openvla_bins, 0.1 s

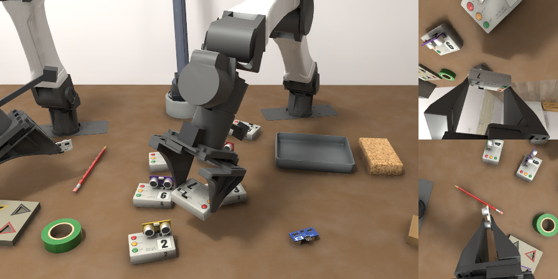R -292 13 775, 45 66 60, 54 34 -77, 13. L -18 90 662, -37 92 14, 77 39 -51, 69. Camera 480, 0 -87 -49

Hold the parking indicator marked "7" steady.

128 128 128 128 128 128 10 116 116 138 133 116 120 202
